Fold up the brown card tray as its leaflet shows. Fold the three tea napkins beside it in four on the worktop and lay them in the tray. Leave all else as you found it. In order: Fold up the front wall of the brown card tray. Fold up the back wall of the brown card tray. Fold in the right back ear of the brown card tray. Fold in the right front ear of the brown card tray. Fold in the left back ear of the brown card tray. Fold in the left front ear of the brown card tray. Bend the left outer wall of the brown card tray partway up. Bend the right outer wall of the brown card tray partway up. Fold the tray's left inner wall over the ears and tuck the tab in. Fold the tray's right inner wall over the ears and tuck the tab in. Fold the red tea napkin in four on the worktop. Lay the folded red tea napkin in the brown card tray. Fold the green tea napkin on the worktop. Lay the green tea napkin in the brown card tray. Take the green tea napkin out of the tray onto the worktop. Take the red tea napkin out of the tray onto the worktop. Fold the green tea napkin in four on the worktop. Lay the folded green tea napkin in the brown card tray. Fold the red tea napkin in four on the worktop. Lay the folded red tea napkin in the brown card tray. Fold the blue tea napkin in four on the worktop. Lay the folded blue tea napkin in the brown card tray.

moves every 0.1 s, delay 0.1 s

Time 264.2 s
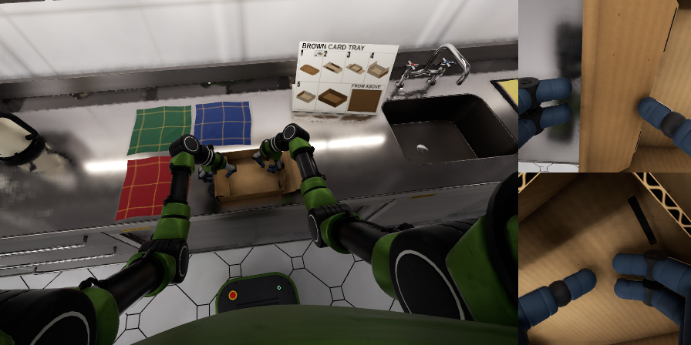C561 R506721378486598487593509466013t500485630i512514631m488514630e545651295 L459714362504600500599496514051t500535631i512467632m488467632e441654274

hold
hold
hold
Lt500498500i500505499m500505499
Lt500499500
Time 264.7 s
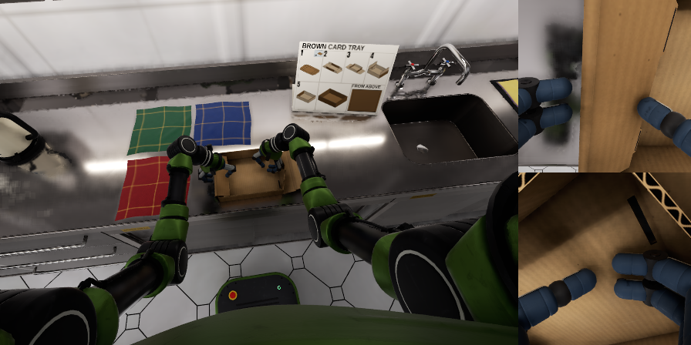C561 R506721378486598487593509466013t500485630i512514631m488514630e545651295 L459714362507600501599493514050t500535631i512467632m488467632e441654273

Li500504499m500504499
Lt500499500i500505499m500505499
Lt500496499i500502499m500502499
Ri500505503 Lt500492497i500504498m500504498
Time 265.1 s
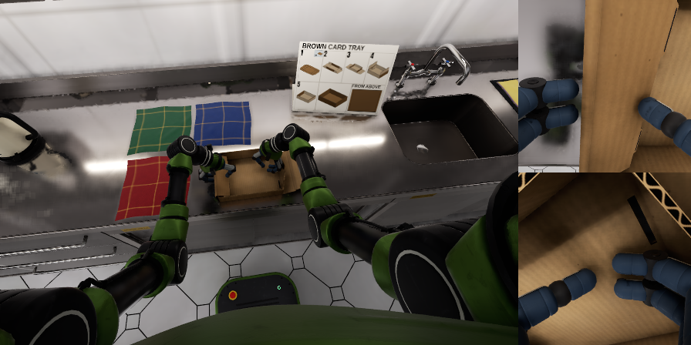C561 R506721378486598488593509466013t500485630i512514631m488514630e545651295 L459714362507600501599493514045t500535631i512473631m488473631e441654273

Lt500487495i500506498m500506498
Lt500487495i500506498m500506498
Ri500505504 Lt500487494i500505498m500506498
Lt500487495
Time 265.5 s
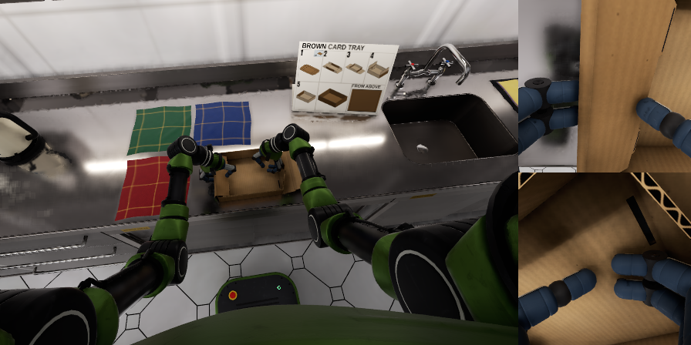C562 R507718372485598487593509465012t500485630i512514630m488514630e545648289 L459711357507600501599493514040t500534630i512476629m488476629e441650268

R500505498 Li500505499
hold
Lm500505499
Ri500506505 L499499499
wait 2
L500500500
hold
